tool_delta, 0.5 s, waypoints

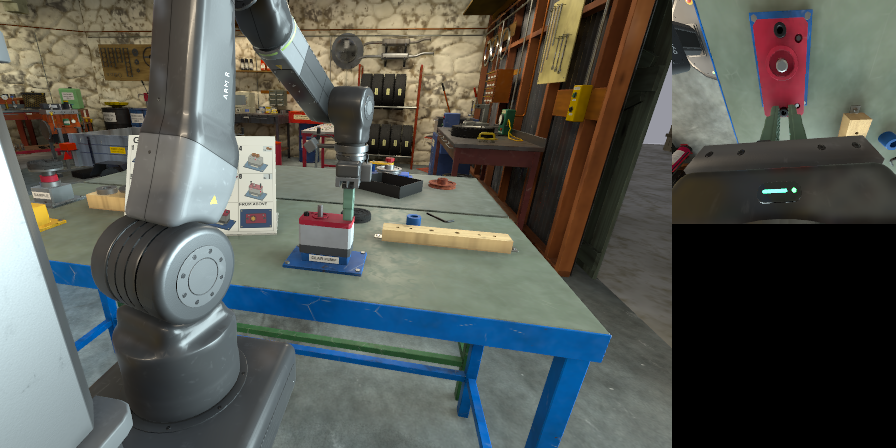R 33 243 704, 0 100 0, 15 0 99, 12. Base. Camera 367, 1 36 93, 100 -2 0

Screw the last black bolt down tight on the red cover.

R499499499500500628488 B500500500
